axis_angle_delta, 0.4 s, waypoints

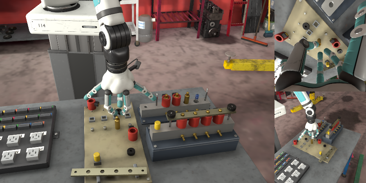R 431 272 955, -1 1 -100, 100 4 -1, 24, tips 0 -20 147, 113 -37 129, 11 16 146, -12 16 147, -113 -36 129. Camera 1068 368 1477, -81 -5 -58, -6 100 1

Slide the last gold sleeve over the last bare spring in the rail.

position: 0.4 -0.9 -1.8; rotation: -0.05 -0.76 -0.65 0.6; gripper: 2.4; thumb: 0.0 0.0 0.0; index: 0.0 0.0 0.0; middle: 0.0 0.0 0.0; ring: 0.0 -0.1 0.0; little: 0.1 0.0 0.0
